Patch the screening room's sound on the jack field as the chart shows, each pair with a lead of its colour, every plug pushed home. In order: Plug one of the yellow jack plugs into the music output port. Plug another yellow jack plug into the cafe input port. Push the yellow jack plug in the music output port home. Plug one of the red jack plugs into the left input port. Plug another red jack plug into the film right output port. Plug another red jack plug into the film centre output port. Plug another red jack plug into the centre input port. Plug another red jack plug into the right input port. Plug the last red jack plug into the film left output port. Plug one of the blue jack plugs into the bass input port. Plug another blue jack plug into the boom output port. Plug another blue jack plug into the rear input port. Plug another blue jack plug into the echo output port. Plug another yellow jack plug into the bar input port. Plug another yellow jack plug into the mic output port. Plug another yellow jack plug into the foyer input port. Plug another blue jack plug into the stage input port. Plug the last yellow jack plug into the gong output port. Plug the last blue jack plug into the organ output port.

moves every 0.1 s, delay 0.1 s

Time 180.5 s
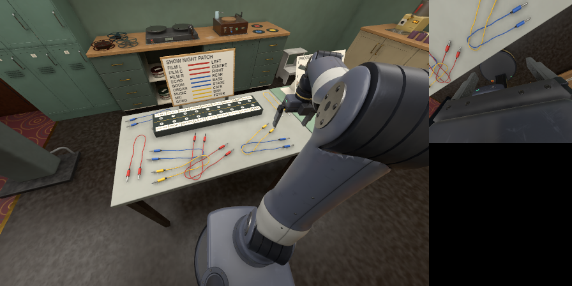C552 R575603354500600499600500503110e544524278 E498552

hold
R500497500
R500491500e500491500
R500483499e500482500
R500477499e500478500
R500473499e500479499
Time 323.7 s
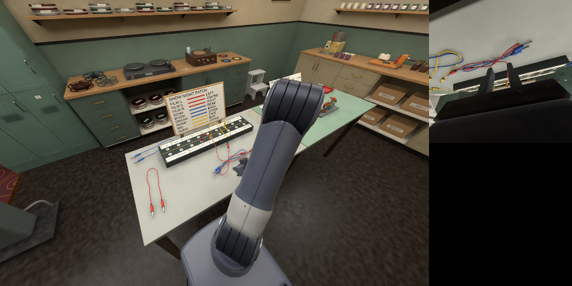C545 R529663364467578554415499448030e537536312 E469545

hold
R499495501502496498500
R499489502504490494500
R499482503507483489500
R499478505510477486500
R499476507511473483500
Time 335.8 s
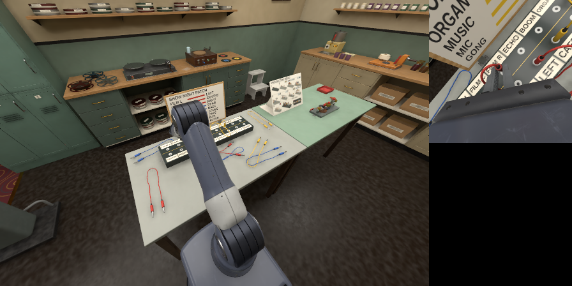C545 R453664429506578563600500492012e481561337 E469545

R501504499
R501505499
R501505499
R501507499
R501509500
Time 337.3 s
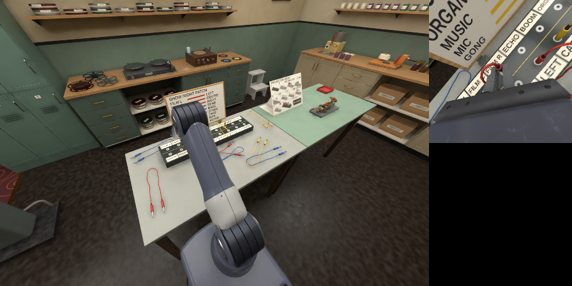C545 R453666429505577564600500492012e480562337 E469545

R501501499499500500500
R501502499498500500500
R502503498
R501503498
R501503499
R502502499
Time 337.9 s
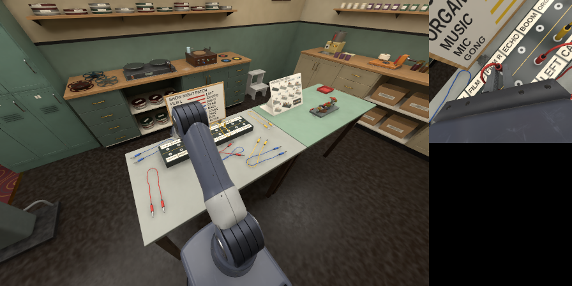C545 R453666429505577563600500492012e480562338 E469545

R502499500
R502500500
R501503499
R501505499500500500500
R501506499
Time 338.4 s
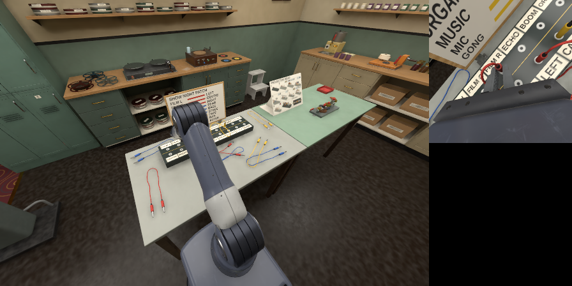C545 R453668428505578563600500492012e480563338 E469545

R501506499499500500500
R501506499
R501505499
R501504499
R501504499
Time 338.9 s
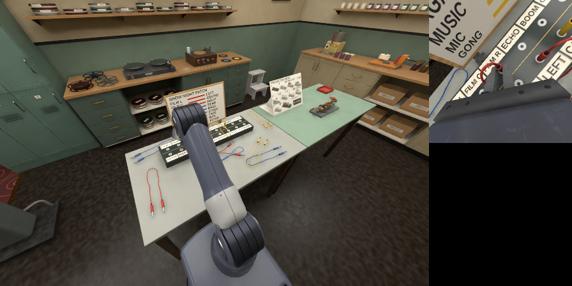C545 R453670429505578562600500492012e480564339 E469545

R501505499
R501505499
R501506499
hold
R501507500500500500500
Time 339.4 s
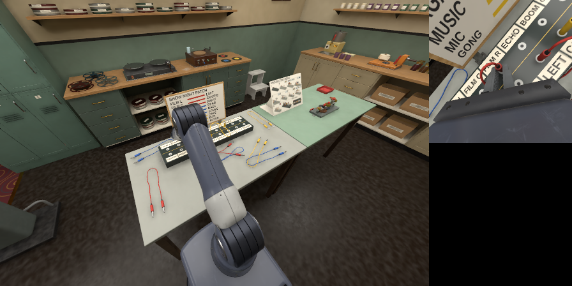C545 R453671429505578563600500492012e479565339 E469545

hold
R501507499
hold
hold
R501500500500500500500
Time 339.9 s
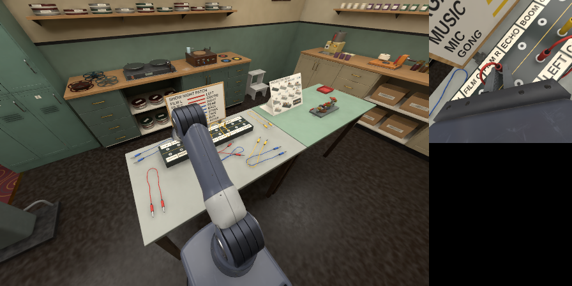C545 R453671429505577563600500492012e479565339 E469545

hold
hold
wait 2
R500501500
R500504500
R500507500
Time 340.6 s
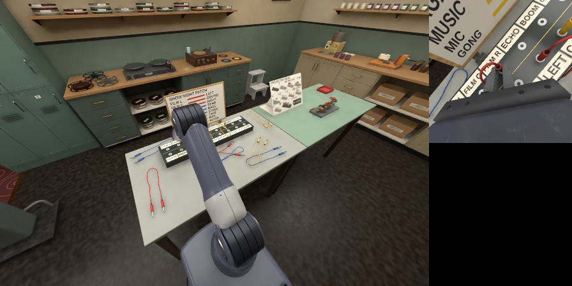C545 R453671429505577564600500491012e479565339 E469545

R501510500
R501512500
R501511500
R501508500
R501509500
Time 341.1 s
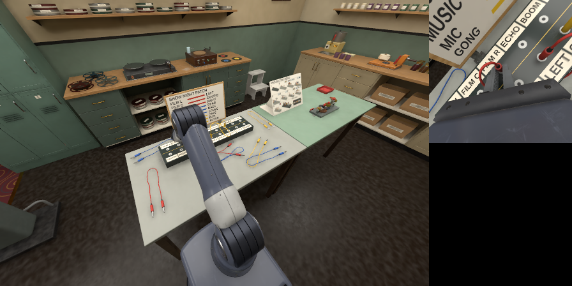C545 R453673429505577564600500492012e479566340 E469545

R501510500
R501512499
R501513499
R501514499
R501515499498500500500
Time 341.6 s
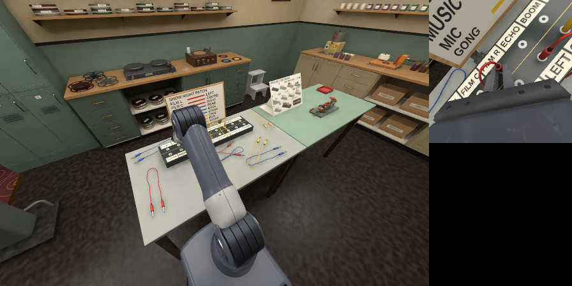C545 R453673429505576565600500492012e478567341 E469545

hold
R501515499498500500500
R502515498
hold
hold
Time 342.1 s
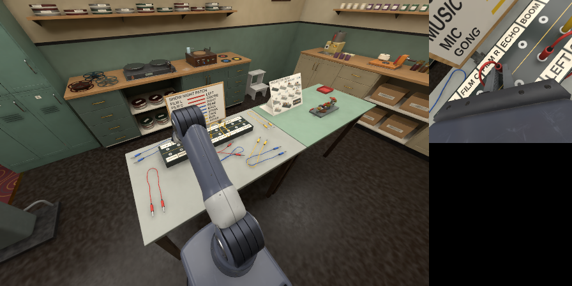C545 R453673429505575566600500491012e478567341 E469545

R502509498
R502504498
R502500498
R502497498
R502496498
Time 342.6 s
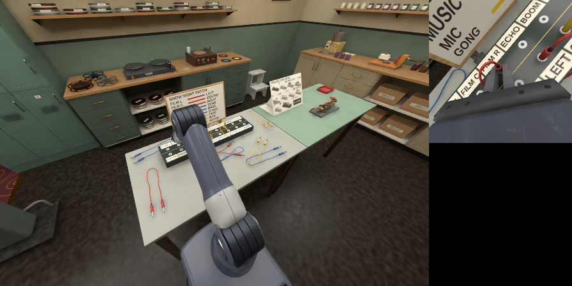C545 R454673428505576564600500492012e479566339 E469545

R501496498500500499500
hold
hold
R501499499500500500500
hold
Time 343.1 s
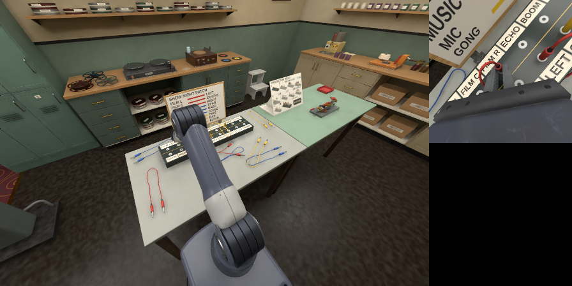C545 R454673428505576564600500492012e479566340 E469545

hold
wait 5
R501499499500500500513
hold
hold
hold
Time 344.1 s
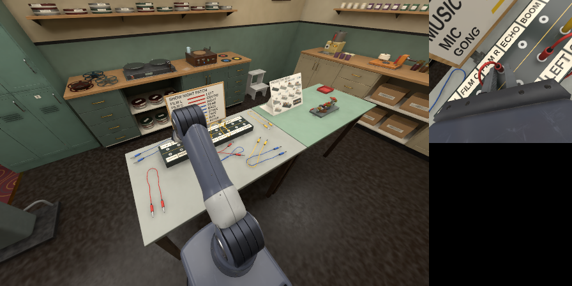C545 R454673428505576564600500492025e479566340 E469545

hold
R500496497
R501489493
R500479487500501500500
R499468481500501500504
R498461474499501499500
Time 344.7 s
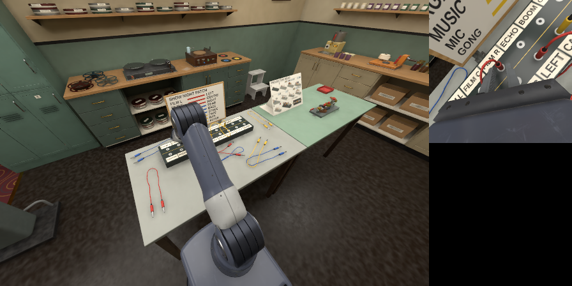C545 R453667424506576564600500491026e480559334 E469545

R497457469498501497500
R494461462494502495500
R491471456489504492500
R486482449483503491500
R483491444479501491500
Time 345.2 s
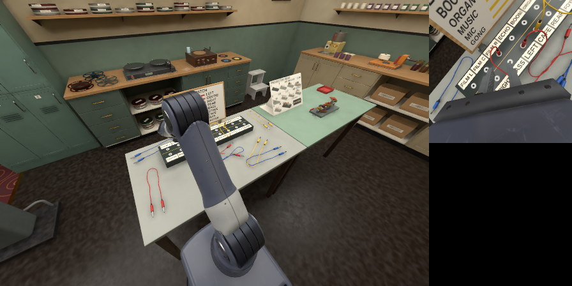C545 R450649408514581557599491488029e481546321 E469545

R481498440475499491500
R480504439473496493500
R480510439472495494500
R481513440470494495500
R481516441467493496500
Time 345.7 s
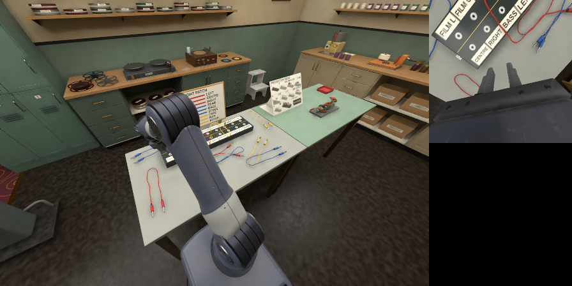C545 R439649373527595514596472502029e473547315 E469545

R482519441465492497500
R483523445463492498500
R485526451462493499500
R487528458462494501500
R490528466464496503500
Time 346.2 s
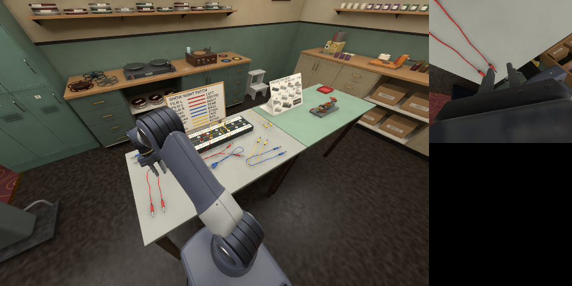C545 R430660344533584457593480532029e460564324 E469545

R493524476471498504500
R497519485478499504500
R499511492487500503500
R500505497495500501500
hold
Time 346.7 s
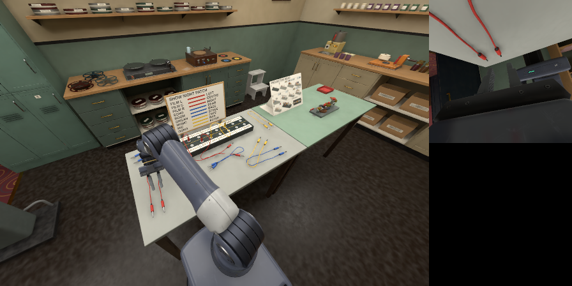C545 R427670334531562428592500539029e456579331 E469545

R501500500
hold
hold
R502500499500500500496
R504502494
R506505488
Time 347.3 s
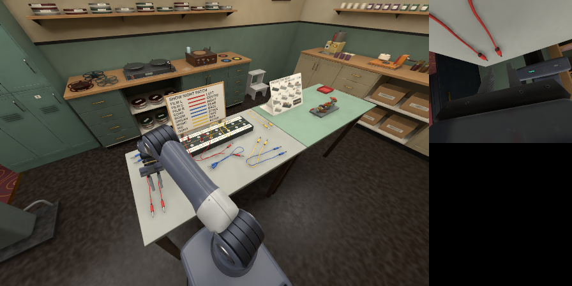C545 R427671333531561427592500540025e456580331 E469545

R509510481501499501500
R511516477501498501500
R510521478
R508523482
R507520488
